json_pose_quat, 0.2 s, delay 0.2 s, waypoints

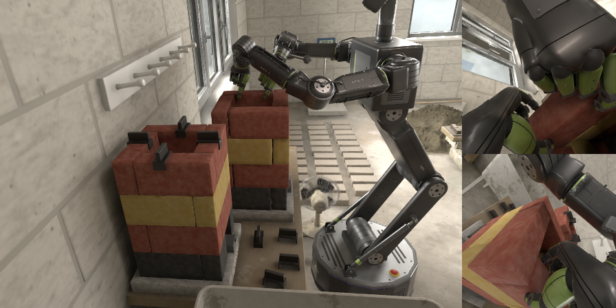R 501 81 423, 45 -8 -89, 22 98 2, 32, tips 15 15 125, 15 79 125, 6 45 63, -10 43 56, -22 42 51. L 602 61 425, 27 -5 -96, 19 98 0, 33, tips 17 -13 124, 17 -77 126, 6 -45 63, -10 -43 56, -22 -42 51. Base. Camera 659 1380 813, 0 -90 -44, -100 4 -7
{"right": {"position": [0.501, 0.081, 0.423], "rotation": [0.236, 0.108, 0.966, -0.015], "gripper": 0.032, "thumb": [0.015, 0.015, 0.125], "index": [0.015, 0.079, 0.125], "middle": [0.006, 0.045, 0.063], "ring": [-0.010, 0.043, 0.056], "little": [-0.022, 0.042, 0.051]}, "left": {"position": [0.602, 0.061, 0.425], "rotation": [0.137, 0.094, 0.986, -0.013], "gripper": 0.033, "thumb": [0.017, -0.013, 0.124], "index": [0.017, -0.077, 0.126], "middle": [0.006, -0.045, 0.063], "ring": [-0.010, -0.043, 0.056], "little": [-0.022, -0.042, 0.051]}, "base": [0.000, 0.000, 0.000]}

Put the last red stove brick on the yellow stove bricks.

{"right": {"position": [0.502, 0.080, 0.424], "rotation": [0.235, 0.108, 0.966, -0.018], "gripper": 0.017, "thumb": [0.021, 0.046, 0.117], "index": [0.019, 0.048, 0.117], "middle": [0.006, 0.044, 0.063], "little": [-0.021, 0.042, 0.051]}, "left": {"position": [0.604, 0.061, 0.429], "rotation": [0.135, 0.089, 0.987, -0.010], "gripper": 0.018, "thumb": [0.016, -0.043, 0.118], "index": [0.019, -0.045, 0.116], "middle": [0.007, -0.045, 0.063], "ring": [-0.010, -0.044, 0.056], "little": [-0.021, -0.041, 0.051]}}
